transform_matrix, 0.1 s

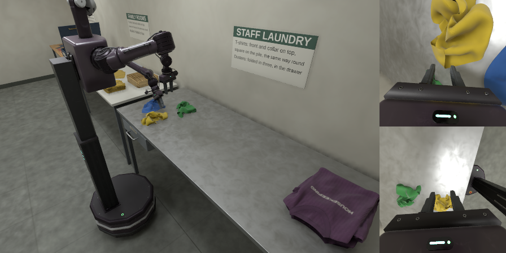R 447 -168 1115, 0 0 -100, -98 -19 0, 37. L 517 83 881, -2 -56 -83, 2 83 -56, 38. Base. Camera -256 -1347 1693, 50 68 -54, 79 -61 -4
right matrix: 0.188 -0.982 -0.003 0.447 -0.982 -0.188 -0.002 -0.168 0.001 0.004 -1.000 1.115; gripper: 0.037
left matrix: -1.000 0.021 -0.022 0.517 0.030 0.826 -0.563 0.083 0.007 -0.563 -0.826 0.881; gripper: 0.038
base: 0.000 0.000 0.000

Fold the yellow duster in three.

right matrix: 0.188 -0.982 -0.004 0.447 -0.982 -0.188 -0.001 -0.168 0.000 0.004 -1.000 1.115
left matrix: -1.000 0.012 -0.011 0.518 0.016 0.819 -0.574 0.081 0.002 -0.574 -0.819 0.874
